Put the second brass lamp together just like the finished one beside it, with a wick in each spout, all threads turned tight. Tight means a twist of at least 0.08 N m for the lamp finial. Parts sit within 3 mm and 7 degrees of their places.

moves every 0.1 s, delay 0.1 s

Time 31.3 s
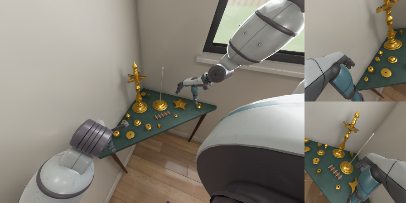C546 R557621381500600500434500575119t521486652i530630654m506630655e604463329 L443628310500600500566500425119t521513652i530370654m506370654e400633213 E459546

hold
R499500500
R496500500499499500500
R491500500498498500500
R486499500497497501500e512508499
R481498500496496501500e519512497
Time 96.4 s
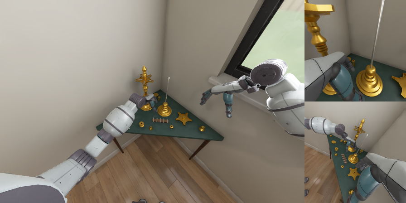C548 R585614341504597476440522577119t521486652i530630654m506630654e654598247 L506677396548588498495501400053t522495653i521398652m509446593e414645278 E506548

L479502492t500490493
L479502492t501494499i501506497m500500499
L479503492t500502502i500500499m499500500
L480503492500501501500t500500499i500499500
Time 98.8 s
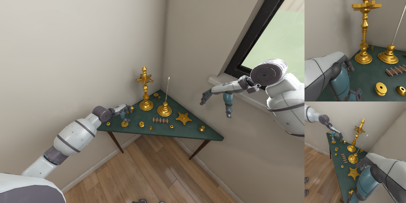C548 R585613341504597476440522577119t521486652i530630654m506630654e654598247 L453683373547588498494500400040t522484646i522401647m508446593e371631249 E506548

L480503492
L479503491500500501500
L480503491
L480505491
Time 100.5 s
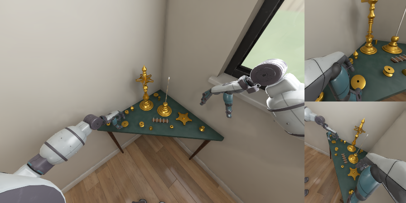C548 R585614341504597476440522577119t521486652i530630654m506630654e654598247 L440694365546589498494501400040t522484646i522401647m508446593e363625239 E506548

L506512499t500498497i500501497
L502509499t501495492i502505492
L501512499500500500500t501495492i502505492
L501512501t499497500i500502500
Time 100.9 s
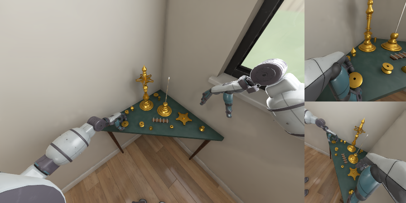C548 R585614341504597476440522577119t521486652i530630654m506630654e654598247 L442699365546589497494500400037t524482642i523403643m508446593e366628240 E506548

L501511501t498495503i500504503m500500497
Lt498489503i500509503m500501496
L501512499t498482499i501514498
Lt498482498m500500496
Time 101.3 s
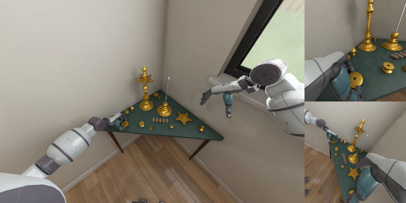C548 R585614341504597476440522577119t521486652i530630654m506630654e654598248 L442700366547588498494500400033t526480640i524407642m508446590e366629241 E506548

Lt498481495i502515494m501500496
Lm501500496
Lt498482495m500500496
hold
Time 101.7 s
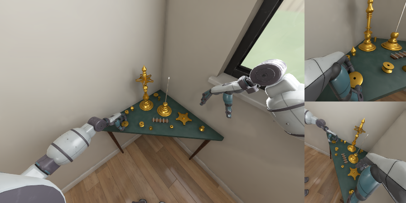C548 R584614341504597476440522577119t521486652i530630654m506630654e654598248 L442700366546588497494500400031t527478639i524408640m509447586e366628241 E506548

L501508499m500500496
L502503499
L504497499m500499497
L506490499
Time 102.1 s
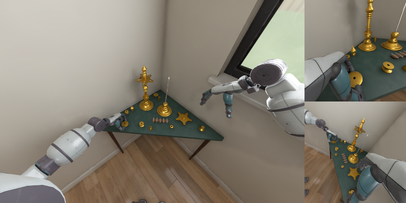C548 R585614341504597476440522577119t521486652i530630654m506630654e654598247 L442700365546589497494500400030t526478639i524408640m509446581e366629240 E506548

L510478500500501500500
L516466501499501500500t502484496i502515495m500499499
L522457504499501500500
L527455505498501500500
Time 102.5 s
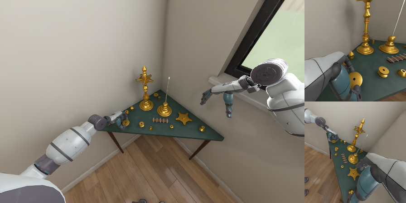C548 R585613341504597476440522577119t521486652i530630654m506630654e655597247 L447691365546589497493500400029t523477639i524409640m509445580e366628240 E506548

L529455506498502500500t503483494i502513496
L530455507
L530456508499501500500
L530456508498501500500
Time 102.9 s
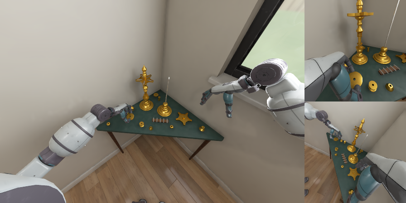C548 R585613341504597476440522577119t521486652i530630654m506630654e654597247 L459672368546589494492498400030t525477639i524410639m509445579e369629248 E506548

L531456510498502500500
L532456511
L532458511498501500500
L530460511
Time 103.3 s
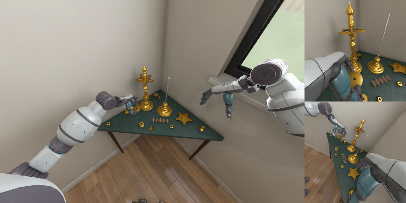C548 R585613341504597476440522577119t521486652i530630654m506630654e654598247 L473653372546589492490496401030t525477639i524410639m509445579e375631262 E506548

L527464511499500500500
L523470510499500500500
L520475509499500500500
L519478508499500500500
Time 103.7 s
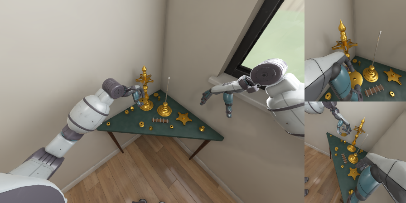C548 R585613341504597476440522577119t521486652i530630654m506630654e654598247 L484637377546588490490494401030t525477639i524410639m509445579e384630276 E506548

L518479508
L519478510
L522475512499500500500
L527471514499499500500
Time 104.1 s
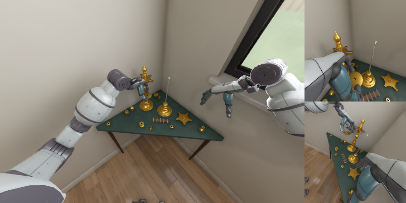C548 R585613341504597476440522577119t521486652i530630654m506630654e654598247 L493628381546588489490493401030t525477639i524410639m509445579e391629287 E506548

L532468516499499500500
L535467519499499500500t502482494i501512497
L537466521499499500500
L539468523499498500500
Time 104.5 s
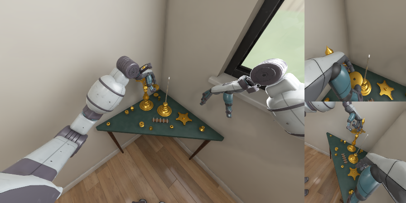C548 R585613341504597476440522577119t521486652i530630654m506630654e654598247 L506615388546588488491491401030t526477639i524410639m509445579e405625302 E506548

L539473523499498500500
L537479523499499500500e535480530
L530487519499499500500
L519497513
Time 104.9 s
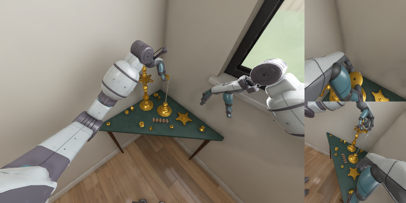C548 R585613341504597475440522577119t521486652i530630654m506630654e654598247 L522603398546588487493489401030t526477639i524409639m509445579e421616317 E506548

L509503507500499500500
L503502502
hold
hold
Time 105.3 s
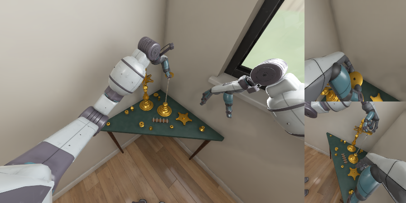C548 R585613341504597476440522577119t521486652i530630654m506630654e654597247 L528602402546588486494487401030t526477639i524409639m509445579e427614320 E506548

L500501500
hold
hold
hold
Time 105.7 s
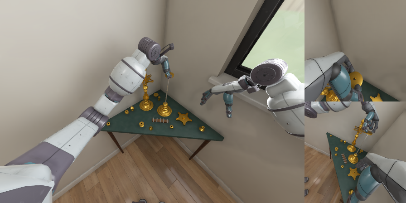C548 R585613341504597476440522577119t521486652i530630654m506630654e654598247 L528603402546588486494488401030t526477639i524409639m509445579e427614320 E506548

hold
L500501502500500504500
L500503503500500507500
L501503502500500506500
L501505501
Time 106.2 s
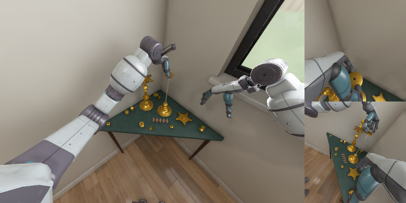C548 R585613341504597476440522577119t521486652i530630654m506630654e654598247 L528604402540590486495487401030t526477639i524409639m509445579e428613321 E506548

L500505500
L499505500
L499505500t503482494
L500505500
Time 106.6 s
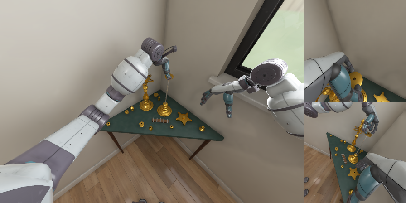C548 R585613341504597476440522577119t521486652i530630654m506630654e654598247 L528606403539591486495487401030t526477639i524409639m509445579e428613321 E506548

L500503500
hold
hold
L500509500
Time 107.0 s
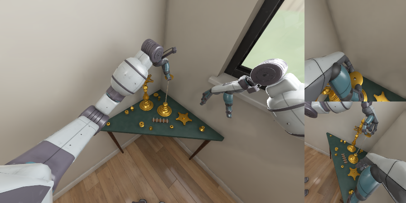C548 R585613341504597476440522577119t521486652i530630654m506630654e654598247 L528607403539591486495487401030t528477639i524409639m509445579e427613321 E506548

L500520500
L500534500
L500541501
L500546500
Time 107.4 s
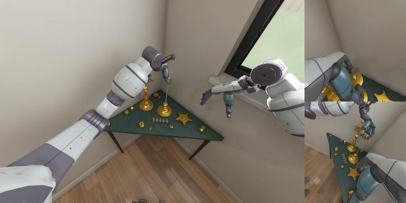C548 R585613341504597476440522577119t521486652i530630654m506630654e654598247 L528618403539591486495487401030t528477639i524409639m509445579e427617318 E506548

L500547500e494516483
L500549500e495515484
L500548500e497515484
L500548500501499500500e499515484
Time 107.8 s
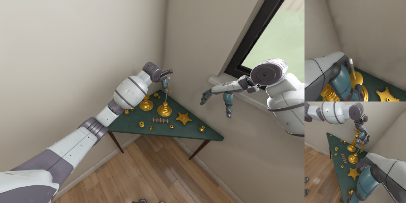C548 R585613341504597476440522577119t521486652i530630654m506630654e654598247 L528638403539591486495487401030t528477639i524409639m509445579e425624311 E506548

L500547501
L500547501
L501548501
L501543501
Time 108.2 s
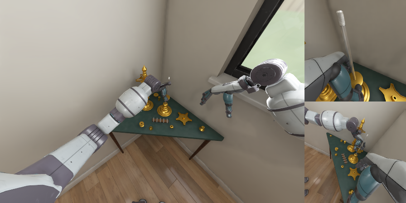C548 R585613341504597476440522577119t521486652i530630654m506630654e655598247 L528657403539591487495488401030t528477639i524410639m509445579e425631304 E506548

L501534500
L500523500
L501514500500500500500t500486496i501509498
Lt500495499i500503500
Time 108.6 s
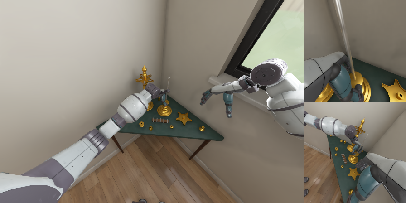C548 R585613341504597476440522577119t521486652i530630654m506630654e654598247 L528673403539591487495488401030t528477639i524410639m509445579e426634300 E506548

L500502500t500500501i500500501
L500501500t500501502i500500502
Li499499502
Lt498501502i499499503
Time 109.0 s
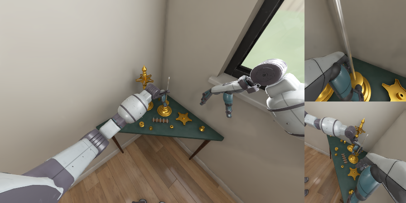C548 R585614341504597476440522577119t521486652i530630654m506630654e654598247 L528673403539591487495488401031t528478640i524408641m509445579e427635299 E506548

Lt497504507i499500505
Lt497507509i499498507m500501504
Lt498507507i499496507m500501508
Lt495501501i498491505m500502509
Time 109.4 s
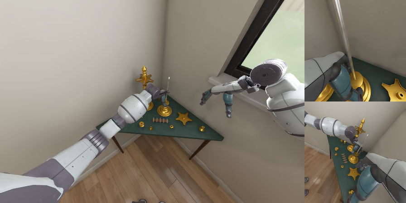C548 R585614341504597476440522577119t521486652i530630654m506630654e654598247 L528674403539591487495488401038t525484648i522406648m509445581e427635299 E506548

Lt495500499i499494501m500500508
Lt498499499i500497499m500500506
Lm500499504
hold
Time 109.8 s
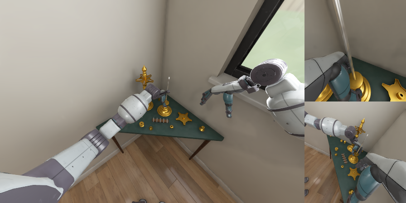C548 R585614341504597476440522577119t521486652i530630654m506630654e654598247 L528674403539591487495488401041t521485648i522399650m509446591e427635299 E506548

hold
Lt500501500i500499500
Lt500507503i499492504
Lt502515505i499483505
Lt499522504i500477503
Lt497520501i501481499
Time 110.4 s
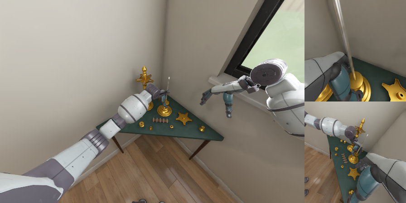C548 R585614341504597476440522577119t521486652i530630654m506630654e654598247 L528674403539591487495488401054t522492651i521390653m509446592e427635299 E506548

Lt500514499
Lt500507499
hold
hold
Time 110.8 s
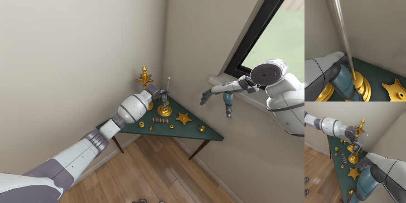C548 R585614341504597476440522577119t521486652i530630654m506630654e654598247 L528674403539591487495488401084t522513652i522371652m509446592e427635299 E506548

hold
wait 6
L492497498t500495501i500511502
L483494495501501500500t500492501i500514502e481498496
L472494488501502499500t500489502i500515502e468500489
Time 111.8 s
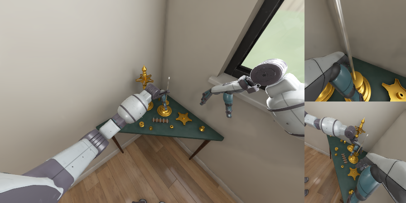C548 R585614341504597476440522577119t521486652i530630654m506630654e654598247 L527673402539591487495488401083t521513652i522373653m509446592e426635299 E506548

L463497480502502498500t500488501i500512501e460503480
L458502475502502498500i500511500
L457504472502503498500i500511500
L457507471502503498500t500498498i500511500
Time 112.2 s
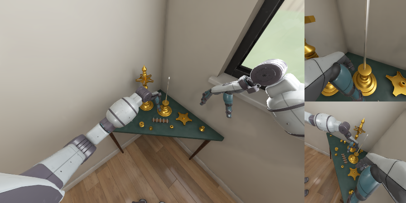C548 R585614341504597476440522577119t521486652i530630654m506630654e654598247 L512672395540591489493491401059t521498655i522392655m509446592e410636291 E506548

L458509471501503498500t500495499i500511500
L458508472501503498500t500492500i500505500
L457507472502503498500t500490500i500505500
L456507472502503497500t500489500
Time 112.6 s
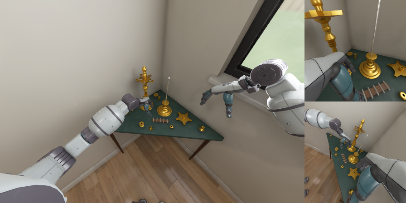C548 R585613341504597476440522577119t521486652i530630654m506630654e654598247 L494675382542590490488495401048t521493653i522404655m509446592e391635276 E506548

L457507472502503497500t500489500e455481468
L461509473502503498500t500499500i500503500
L467511476501503498500t500492499i501510498m500500498
L480513483500502498500t500499500i499500500m500500501
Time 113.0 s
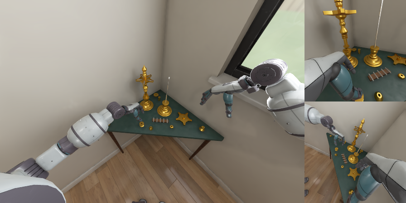C548 R585613341504597476440522577119t521486652i530630654m506630654e655598247 L476678370545589492484499401035t521482653i522407655m509446592e372628261 E506548

L492512491500501499500t500495500i500497500m500500501
L498509496
Li500498500
hold
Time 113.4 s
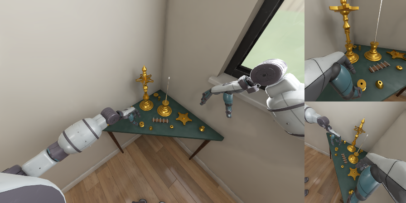C548 R585614341504597476440522577119t521486652i530630654m506630654e654598247 L471682365546588492482500402032t521479653i522407655m509446593e367626256 E506548

L500500500
hold
hold
L505507499
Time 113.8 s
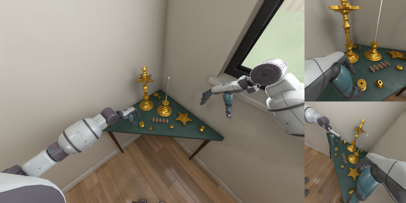C548 R585614341504597476440522577119t521486652i530630654m506630654e654598247 L471683365546588492482500402031t521478653i522407655m509446593e367626256 E506548

L509515498
L511522497
L511523497
L509519497
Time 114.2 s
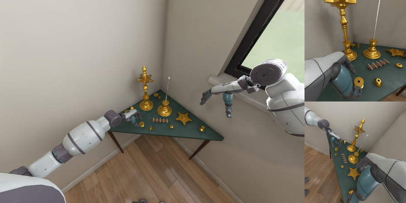C548 R585614341504597476440522577119t521486652i530630654m506630654e654598247 L474689364546588491482500402031t521478653i522407655m509446593e370629255 E506548

L506512499501500500500
L503505500
hold
hold
